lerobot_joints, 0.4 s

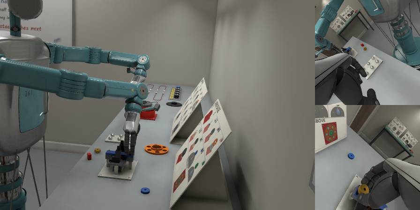R joints 90 -6 -97 48 68 -111 147, 556 -80 84, 0 0 -100, -7 -100 0, 21, tips 16 29 125, 25 65 125, 6 65 126. L joints 89 65 -84 72 124 -90 -94, 469 397 146, 0 0 -100, 18 98 0, 20, tips 17 -22 106, 17 -72 107, 6 -43 74. Torso joints 281. Base. Camera 733 -1152 533, -8 97 -24, 99 10 7
{"right_j1.pos": 89.7, "right_j2.pos": -6.0, "right_j3.pos": -97.1, "right_j4.pos": 47.7, "right_j5.pos": 67.7, "right_j6.pos": -111.3, "right_j7.pos": 146.5, "right_grip.pos": 22, "right_thumb_x.pos": 15.6, "right_thumb_y.pos": 28.7, "right_thumb_z.pos": 124.6, "right_index_x.pos": 24.6, "right_index_y.pos": 65.2, "right_index_z.pos": 125.2, "right_middle_x.pos": 6.5, "right_middle_y.pos": 65.0, "right_middle_z.pos": 125.7, "left_j1.pos": 89.1, "left_j2.pos": 65.2, "left_j3.pos": -83.5, "left_j4.pos": 72.2, "left_j5.pos": 123.9, "left_j6.pos": -89.6, "left_j7.pos": -94.5, "left_grip.pos": 21, "left_thumb_x.pos": 16.7, "left_thumb_y.pos": -22.4, "left_thumb_z.pos": 106.4, "left_index_x.pos": 16.7, "left_index_y.pos": -71.6, "left_index_z.pos": 107.5, "left_middle_x.pos": 6.4, "left_middle_y.pos": -43.2, "left_middle_z.pos": 74.1, "t1.pos": 280.6, "forward.pos": 0.0, "left.pos": 0.0, "turn_left.pos": 0.0}

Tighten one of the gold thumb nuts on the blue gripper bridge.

{"right_j1.pos": 95.1, "right_j2.pos": 10.2, "right_j3.pos": -103.9, "right_j4.pos": 84.1, "right_j5.pos": 56.9, "right_j6.pos": -95.8, "right_j7.pos": 124.0, "right_grip.pos": 28, "right_thumb_x.pos": 15.6, "right_thumb_y.pos": 26.4, "right_thumb_z.pos": 124.4, "right_index_x.pos": 24.6, "right_index_y.pos": 68.2, "right_index_z.pos": 125.2, "right_middle_x.pos": 6.5, "right_middle_y.pos": 68.9, "right_middle_z.pos": 125.6, "left_j1.pos": 89.2, "left_j2.pos": 65.3, "left_j3.pos": -83.5, "left_j4.pos": 72.4, "left_j5.pos": 123.9, "left_j6.pos": -89.7, "left_j7.pos": -94.3, "left_grip.pos": 21, "left_thumb_x.pos": 16.7, "left_thumb_y.pos": -21.9, "left_thumb_z.pos": 106.4, "left_index_x.pos": 16.5, "left_index_y.pos": -71.9, "left_index_z.pos": 107.3, "left_middle_x.pos": 6.4, "left_middle_y.pos": -43.2, "left_middle_z.pos": 74.2, "t1.pos": 279.7, "forward.pos": 0.0, "left.pos": 0.2, "turn_left.pos": 0.0}
